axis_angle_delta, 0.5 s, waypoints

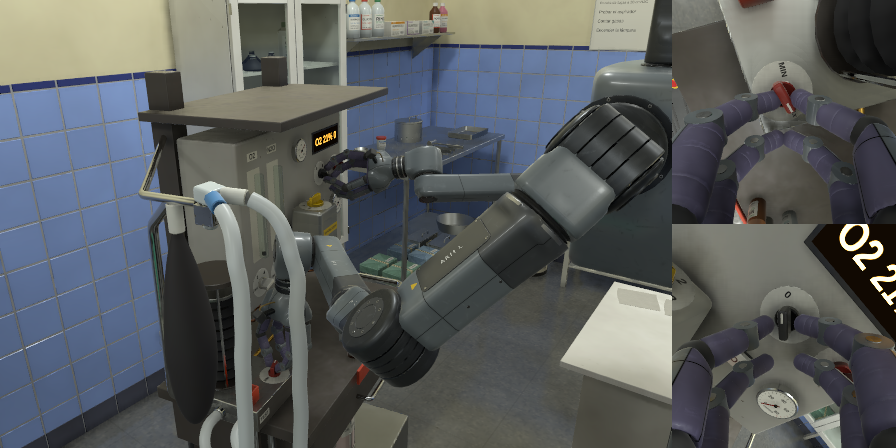R 841 -207 1188, 92 34 -21, 39 -62 69, 19, tips 22 -18 176, 22 20 176, -22 19 176, -22 -21 176. L 669 202 887, 9 8 -99, 99 -6 9, 8, tips 25 15 176, 22 -12 176, -22 -8 175, -22 8 175. Camera -87 954 1605, 58 -73 -35, -79 -62 -2

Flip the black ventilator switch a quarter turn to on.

right position: 0.5 0.4 -0.2; rotation: -0.74 0.53 0.41 0.1; gripper: 1.2; thumb: 0.0 0.4 -0.1; index: 0.0 -0.2 0.0; middle: 0.0 -1.1 0.0; ring: 0.0 1.1 0.0
left position: -1.8 -1.4 4.4; rotation: -0.08 -0.44 0.89 14.1; gripper: 4.6; thumb: -0.2 2.0 0.0; index: 0.0 -2.1 0.0; middle: 0.0 -2.5 0.0; ring: 0.0 2.5 0.0
